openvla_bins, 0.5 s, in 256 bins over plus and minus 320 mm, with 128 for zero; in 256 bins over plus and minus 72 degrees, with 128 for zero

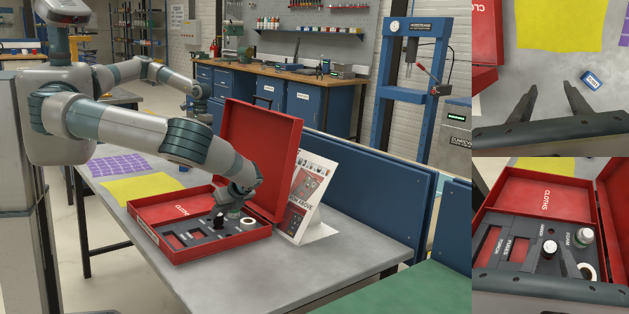R -59 193 1409, -37 54 76, 84 -14 52, 35. L -170 -35 1873, -7 96 26, -70 -23 67, 62. Base. Camera 1513, 2 -95 -31

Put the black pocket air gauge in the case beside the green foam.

128 128 128 128 128 128 60 146 113 178 132 87 112 124 128 128 128
